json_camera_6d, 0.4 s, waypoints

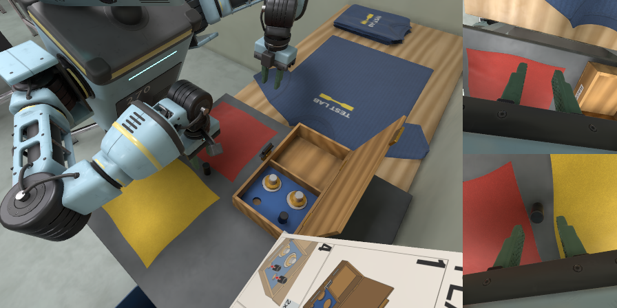R -79 12 648, 2 57 82, -65 63 -42, 46. L 124 -227 733, 2 58 82, 76 52 -39, 36. Base. Camera 1464, -2 -58 -81
{"right": {"position": [-0.079, 0.012, 0.648], "rotation": [0.761, 0.522, -0.386, -0.649, 0.633, -0.423], "gripper": 0.046}, "left": {"position": [0.124, -0.227, 0.733], "rotation": [0.645, -0.631, 0.430, 0.763, 0.518, -0.386], "gripper": 0.036}, "base": [0.000, 0.000, 0.000]}

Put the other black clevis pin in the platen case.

{"right": {"position": [-0.076, 0.019, 0.659], "rotation": [0.760, 0.525, -0.383, -0.650, 0.631, -0.424], "gripper": 0.049}, "left": {"position": [0.124, -0.227, 0.733], "rotation": [0.646, -0.632, 0.429, 0.763, 0.518, -0.386], "gripper": 0.036}, "base": [0.000, 0.000, 0.000]}
